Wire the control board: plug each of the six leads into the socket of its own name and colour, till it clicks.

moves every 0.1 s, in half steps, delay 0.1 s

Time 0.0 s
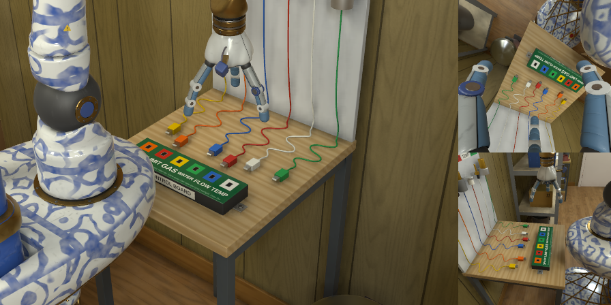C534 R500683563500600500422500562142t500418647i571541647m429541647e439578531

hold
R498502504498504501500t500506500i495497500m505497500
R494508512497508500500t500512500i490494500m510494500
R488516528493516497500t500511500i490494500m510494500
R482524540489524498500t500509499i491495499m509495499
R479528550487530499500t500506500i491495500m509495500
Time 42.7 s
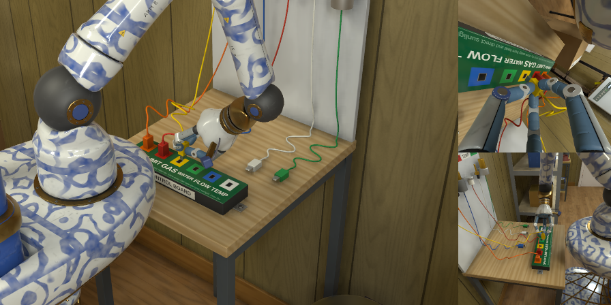C534 R478722581440567542450426546011t500492645i515507645m485507645e486605560

R493510517
R491502521
R492498523
R494498519
R495498511
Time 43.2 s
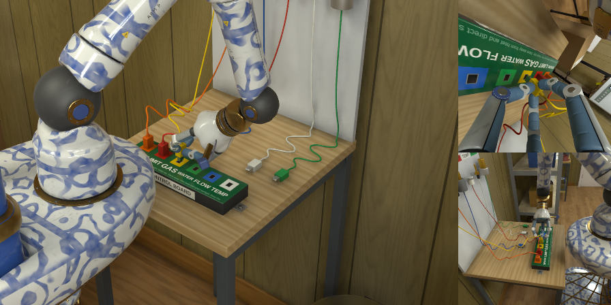C534 R477725587440568542450427546011t500492645i515507645m485507645e486607563

hold
R500500503
hold
R500500500
hold
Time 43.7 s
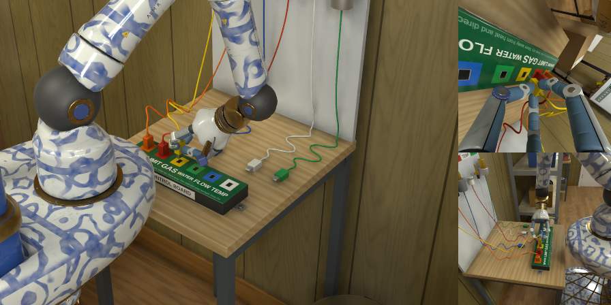C534 R476725588440568542450427546011t500492645i515507645m485507645e486606563

hold
hold
R500504500501500502500
R498508501505500504500
R498510501506500505500
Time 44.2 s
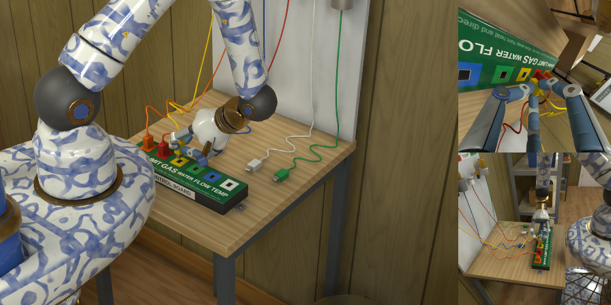C534 R476726588439567543450426545011t500492645i515507645m485507645e487608563

R499510498505500504500
R500508500
R501508502
R502506503
R502504503e509502489
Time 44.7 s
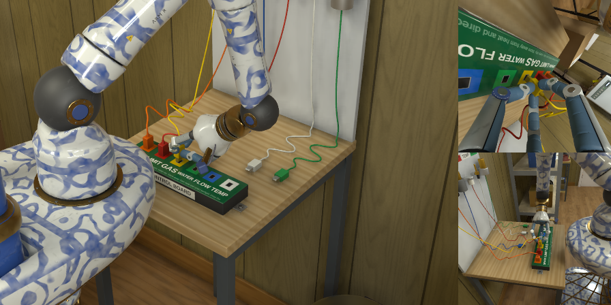C534 R476728588438564545452424543011t500492645i515507645m485507645e490611563

R500506500505500496500e523500456
R498506497509500491500e530496426
R498506497505500486500e517488428
R496506498499500481500e501482450
R496506501493500480500t500491504e490478475
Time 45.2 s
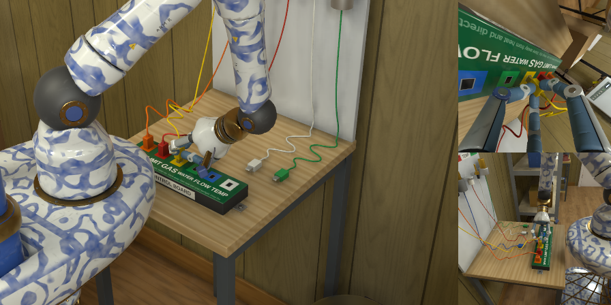C534 R476729588442567547447425540011t500494644i515509645m485508645e494608549

R497508500491500484500t500485506
R498506501493500490500t500482506
Rt500495501
Rt500506498
Rt500512495
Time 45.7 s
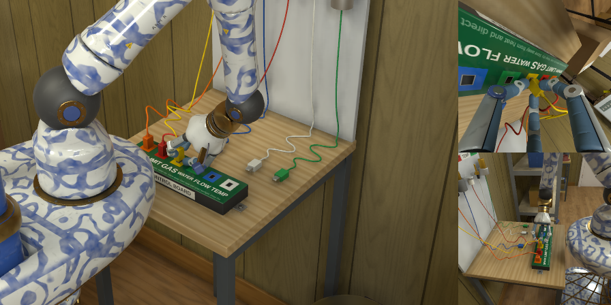C534 R475730588448574544440432543019t500481649i515508645m484507645e491605549

Rt500506498
hold
hold
hold
R500504500496500495500t500490500i504502502m497504502e499498491
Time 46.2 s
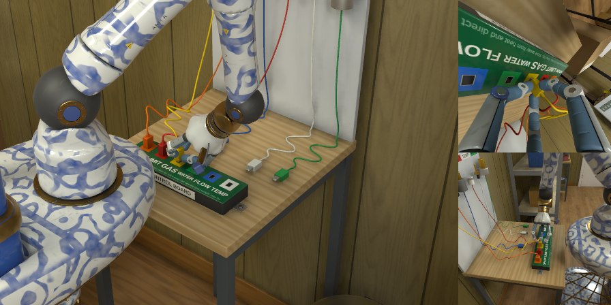C534 R475730588448574544440432543015t500488647i515508645m484507645e491605549

R500504500493500490500i506503502m495505502e493490490
R498500501488500487500t500492500i506504502e482480496
R498498501484502482500m497504501
R498494501483506480500t500497500i500501500m499500500e463468500
R497490502482510481500m501499499
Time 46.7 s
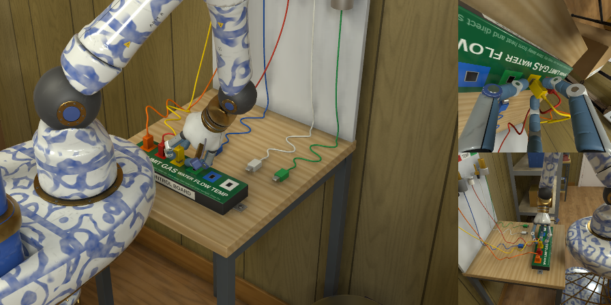C534 R476730588456581538434442548029t500480646i520512647m480512647e488601548

R496486501481518484500t500499500i499499499
R494484502481524487500
R492482503480528490500
R492480503481528491500
R494480502483528493500
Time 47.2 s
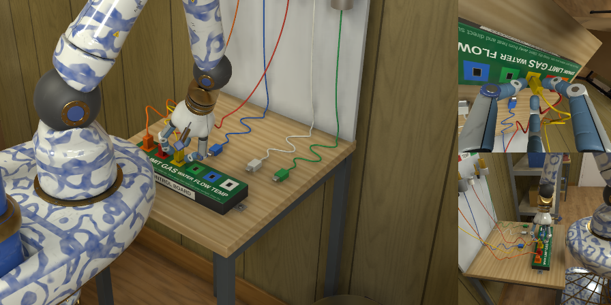C534 R475726588475593528440463571029t500478646i519511646m481511646e471591551

R497484502485526493500
R495488504488518494500
R497492502492512496500
hold
hold
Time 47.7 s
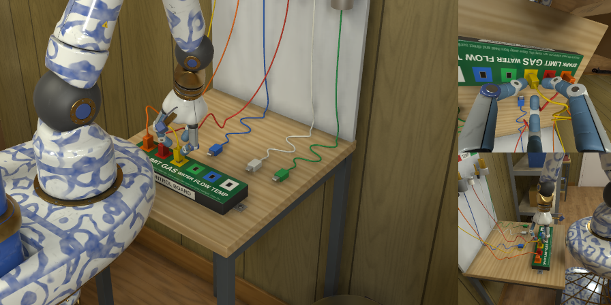C534 R474723588485597521452474584029t500478646i519511646m481511646e462587554

hold
hold
hold
hold
R500500500496504498500t500504500i497498500m503498500
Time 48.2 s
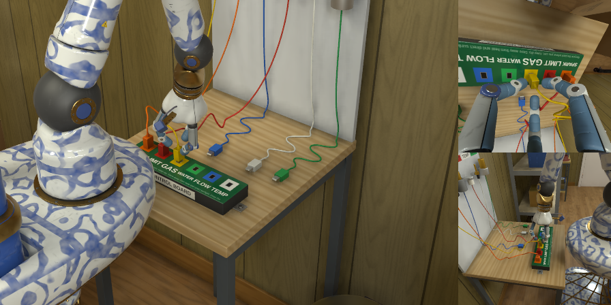C534 R474723588485596521452474584029t500478646i519511646m481511646e462587554

R498500501493510497500t500505500i496498500
R497500502489518495500t500505500m503498500
R497500502485524493500t500505500i496498500m504498500
R498500504483526493500t500505500i496498500
R498502504481528491500t500505500i496498500m504498500
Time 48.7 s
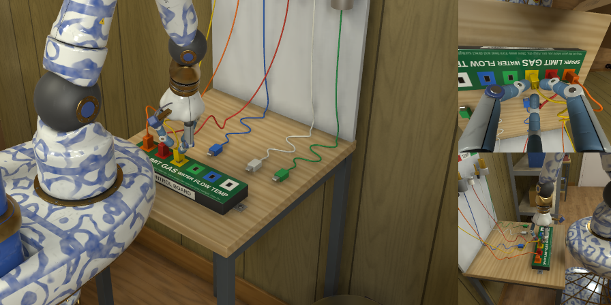C534 R474723589491599514464484592018t500484647i515508646m485509646e454587560

R497504502481528491500t500505500i496498500m504498500
R496504505483526490500t500504500i496498500m504498500
R498506504487520492500i496498500m504498500
R498510501492514496500t500502499i498499499m502499499
R500514500496508498500t500507496i492495495m508495495
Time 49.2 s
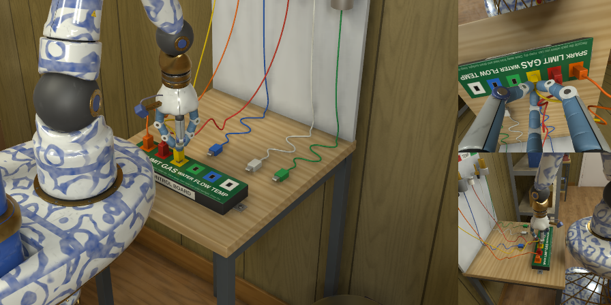C534 R473724589500600501485499599005t500490647i509505646m490506646e445589568

R500518500t500512494i487492492m513493492
R500522500t500516491i483490489m517491489
R500524500i483490489m517491489
R501518502t500516491
R500520503
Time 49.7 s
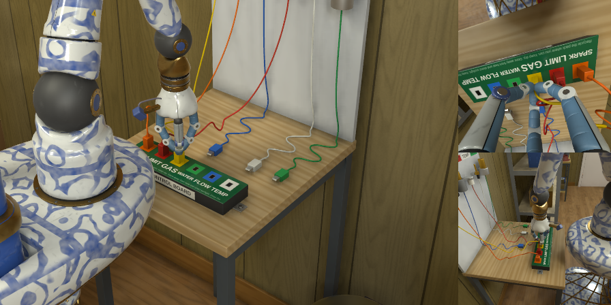C534 R473726589501600499487501599002t500491646i507504644m492504644e445590571

R500522503
hold
hold
hold
R500516503t500514492i485491490m516491490
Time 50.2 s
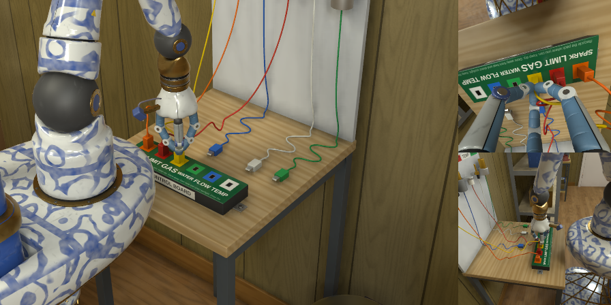C534 R473726589501600499487501599002t500491646i507504644m492504644e445590571

R501510502t500505496i494496496m507496496
R501496502498502501500t500492500i506504501m495504501
R503482500498506501500t500487501i512507503m489507503
R509462496495512504500t500486502i513508503m488508503
R516452491488516504500t500492501i509505502m491505502
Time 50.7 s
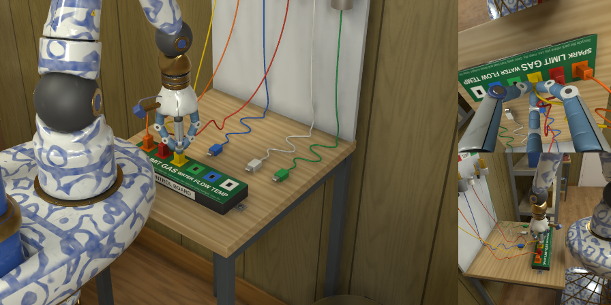C534 R474725589500600498489502599012t500485645i512507645m488507645e444589570

R531456485484522505500i504502500m496502500
R549466479484526505500m499500500e501506514
R572480470484526505500
R586492465482524506500
R593500462484522505500
